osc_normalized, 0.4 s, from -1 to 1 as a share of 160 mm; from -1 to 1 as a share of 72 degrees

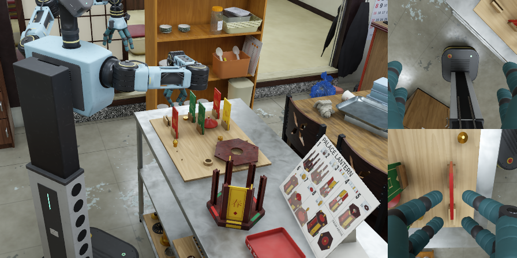R 490 -196 204, -1 1 -100, -77 64 1, 22, tips 19 -19 131, 19 19 131, -19 19 131, -19 -19 131. L 441 93 442, 0 0 -100, 0 -100 0, 112, tips 19 66 131, 19 -66 131, -19 -66 131, -19 66 131. Base. Camera -1039 -1109 1126, 76 40 -52, 49 -87 5

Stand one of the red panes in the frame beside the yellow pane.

[-0.001, -0.008, -0.001, 0.000, 0.000, 0.000, 0.61, 0.000, 0.000, 0.000, 0.000, 0.000, 0.000, 0.000, 0.000, 0.000, 0.000, 0.000, 0.000, -0.001, -0.002, 0.000, 0.000, 0.000, 0.000, -1.00, 0.000, 0.000, 0.000, 0.000, 0.000, 0.000, 0.000, 0.000, 0.000, 0.000, 0.000, 0.000, 0.000, 0.000, 0.000]
